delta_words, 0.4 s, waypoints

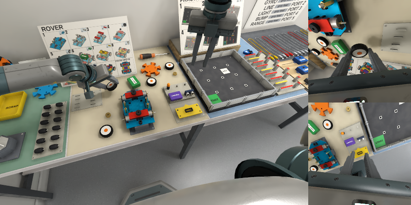R 170 344 446, 0 100 0, 97 0 -24, 32. L -217 523 504, 19 83 52, -91 35 -23, 56. Base. Camera 587, 0 80 60, 100 0 0

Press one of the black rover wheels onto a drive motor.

R right 0 tipaway 0 L right 8 up 8 near 41 tipnear 19 ccw 27 tipright 37 close 10 B500500500
